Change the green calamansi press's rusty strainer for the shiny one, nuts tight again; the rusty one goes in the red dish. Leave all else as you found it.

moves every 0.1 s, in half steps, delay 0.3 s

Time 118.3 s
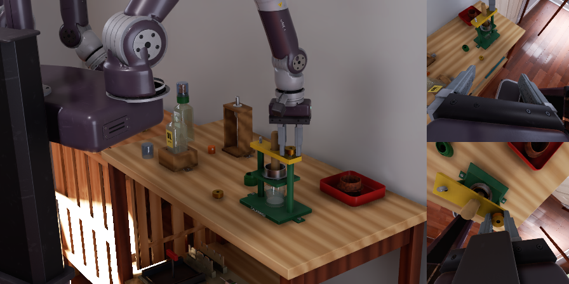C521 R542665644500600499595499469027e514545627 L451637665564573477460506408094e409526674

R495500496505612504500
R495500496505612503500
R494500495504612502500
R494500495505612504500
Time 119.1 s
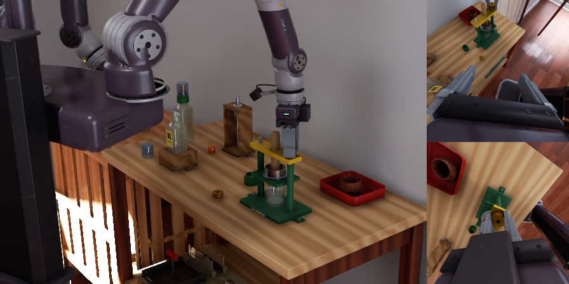C521 R542665643500600499460499408027e514545627 L451637665564574477460506408094e409526673

R495500497505612503500
R495500497504612502500
R495500497502612501500
R495500497504612502500
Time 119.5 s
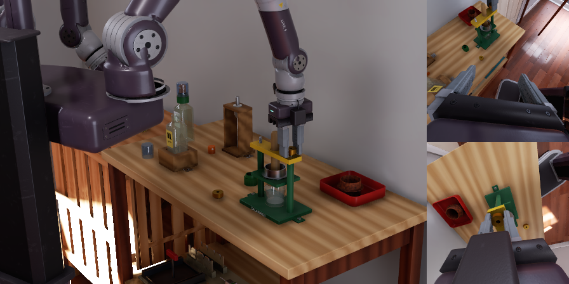C521 R542665643500600499405499468027e514545627 L451637665564574477460506408094e409526673

R496500498504602502500
R496500498502566501500
R496500498502524501500
hold
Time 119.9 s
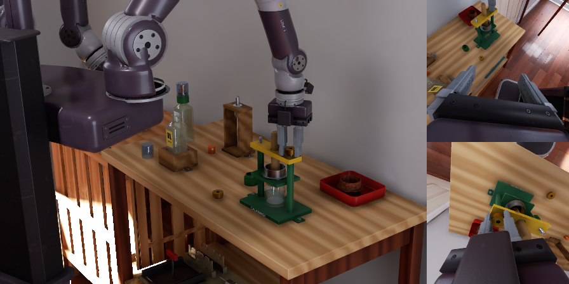C521 R542665643500600500413500549027e514545627 L451637665564574477460506408094e409526674

hold
R496500498500454500511
R496500498500408500500
R498498499498390499500
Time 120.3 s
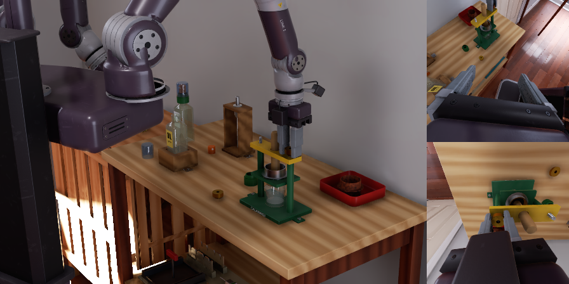C521 R542665643501600500430501572027e514545628 L451637665564574477460506408094e409526674

R498496499498390499500
R497498501498388499500
R497498501498388499500
R496498498499388497500
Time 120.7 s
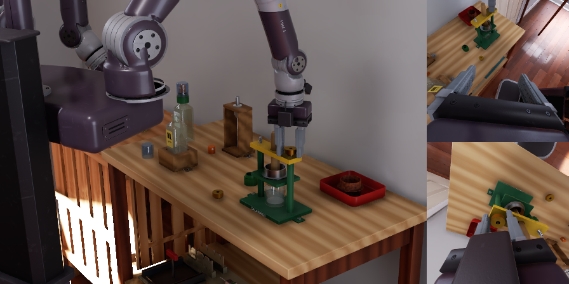C521 R541666643500600500403500526038e514545627 L451637664564574477460506408094e409526674

R498496499499388497500
R498496499496388498500
R498498499496388498500
R496498498498388499500
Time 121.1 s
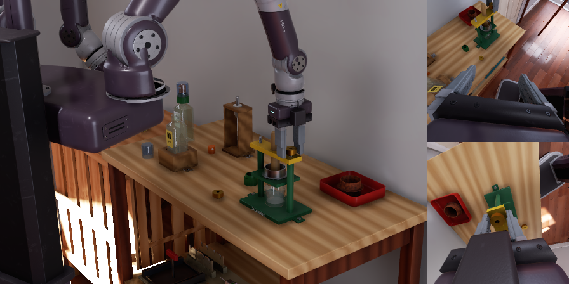C521 R541665643500600500416500446038e514545627 L451637665564574477460506408094e409526674

R496498498498390499500
R498498499499388497500
R498498499499388497500
R498496499496388498500
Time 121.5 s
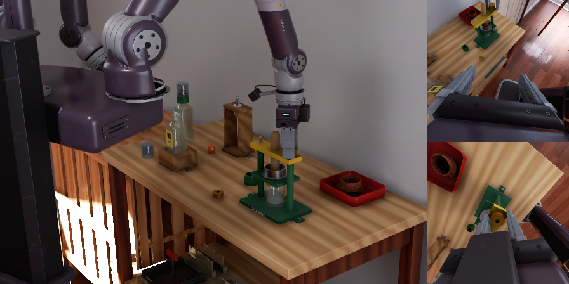C521 R541665643500600500484500401038e514545627 L451637665564574477460506408094e409526674

R498496499496388498500
R498498499499390497500
R498498499499390497500
R498498499497388497500
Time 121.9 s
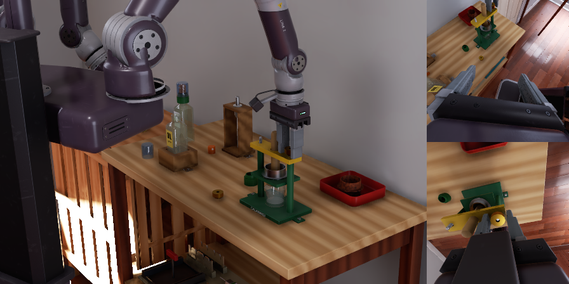C521 R541665643500600500563500422038e514545627 L451637665564574477460506408094e409526674

R498498499497388497500
R496498498498388499500
R498496499498388499500
R498496499497390497500
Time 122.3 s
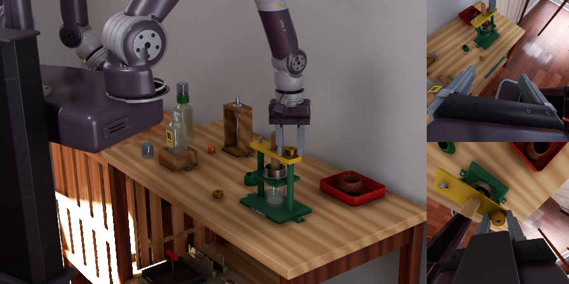C521 R542665643500600500600500494038e514545627 L451637665564574477460506408094e409526674

R498498499497390497500
R496498498498388499500
R498498499498388499500
R498498499499388497500
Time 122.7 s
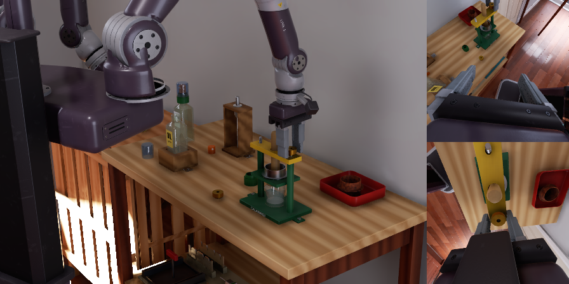C521 R542665643500600500571500570038e513545627 L451637665564574477460506408094e409526674

R498498499499398497500
R496496498499436497500
hold
R498498499500498500500
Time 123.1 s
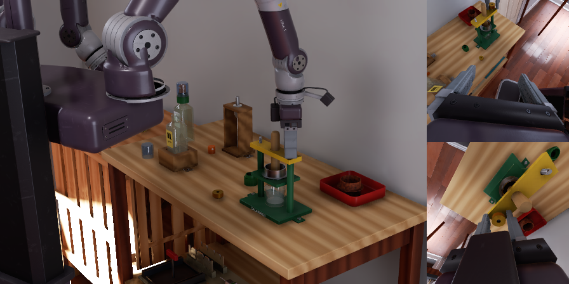C521 R542665643500600500495500600038e514545627 L451637665564574477460506408094e409526674

hold
hold
R498498499502546501462
R496498498502592501500
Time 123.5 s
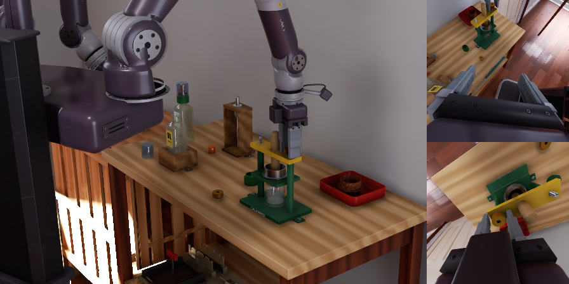C521 R541665643500600500467500594038e513545627 L451637665564574477460506408094e409526674

R496498498502610501500
R497498497502612501500
R497498497504612502500
R497498497505612503500
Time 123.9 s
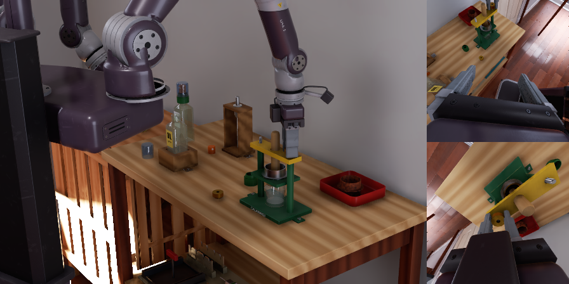C521 R541665643500600500500500600028e513545627 L451637665564574477460506408094e409526674

R497498497505610503500
R498498495504612502500
R498498495504614502500
R496498494504610502500
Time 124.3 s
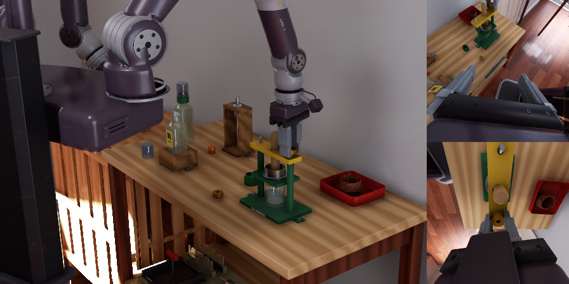C521 R542665643500600499574500567027e513545627 L451637665564574477460506408094e408526673

R496498494504612502500
R496498494504612502500
R495498496503612503500
R495498496503612503500
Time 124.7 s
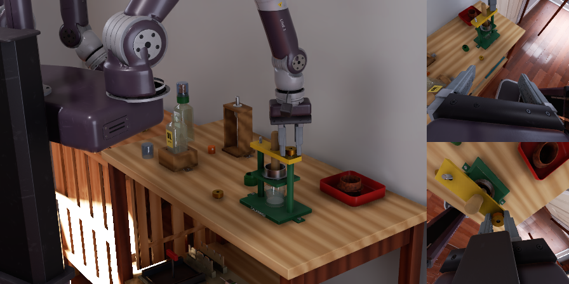C521 R542665644500600500600500500027e514545627 L451637665564573477460506408094e408526673

R494498495503612503500
R494498495503610503500
R494498495505612504500
R493498497505612504500
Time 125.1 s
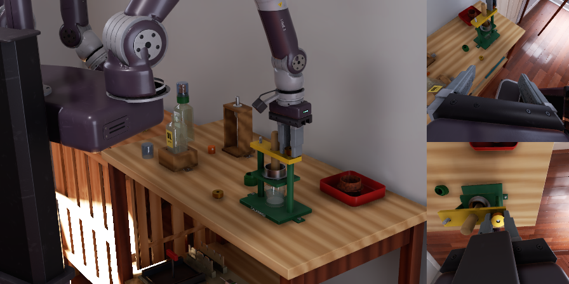C521 R542665643501600500559499419027e513545627 L451637665564574477460506408094e409526673

R493498497505612504500
R495498497505610503500
R495498497504612502500
R495498497504610502500
